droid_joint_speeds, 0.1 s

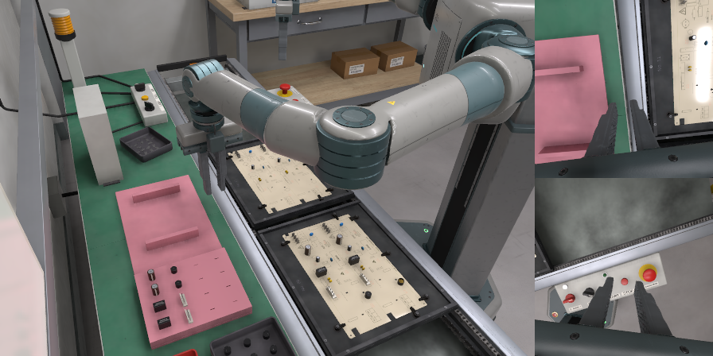R joints 93 52 -81 120 -82 99 -112, 516 -257 152, 0 0 -100, 2 -100 0, 36. L joints 89 45 -91 93 -91 88 -13, 650 296 52, 0 0 -100, -87 -50 0, 22. Torso joints 616. Base. Camera 491 1034 662, 4 -79 -62, -100 -6 1

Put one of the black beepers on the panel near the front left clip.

[0.00, 0.00, 0.00, 0.00, 0.00, 0.00, 0.00, 0.72, 0.00, 0.23, 0.06, -0.39, 0.04, 0.04, -0.67, 0.83, 0.000, 0.000, 0.000, 0.00]
